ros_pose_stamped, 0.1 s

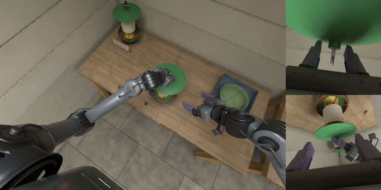R 497 -66 342, 36 61 -71, -87 50 0, 94. L 593 100 277, 74 -19 -65, 25 97 0, 52. Base. Camera 207 30 905, 31 19 -93, 54 -84 0
right_pose: {position: {x: 0.4972, y: -0.0660, z: 0.3421}, orientation: {x: -0.462, y: 0.800, z: 0.190, w: 0.332}}
right_gripper: {position: 0.0940}
left_pose: {position: {x: 0.5933, y: 0.0998, z: 0.2767}, orientation: {x: 0.115, y: 0.900, z: -0.055, w: 0.417}}
left_gripper: {position: 0.0522}
base: {forward: 0.0000, left: 0.0000, turn_left: 0.000}

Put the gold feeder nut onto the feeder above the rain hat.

right_pose: {position: {x: 0.4972, y: -0.0658, z: 0.3422}, orientation: {x: -0.462, y: 0.800, z: 0.190, w: 0.332}}
left_pose: {position: {x: 0.5938, y: 0.1005, z: 0.2771}, orientation: {x: 0.115, y: 0.900, z: -0.054, w: 0.417}}
base: {forward: 0.0000, left: 0.0001, turn_left: 0.000}
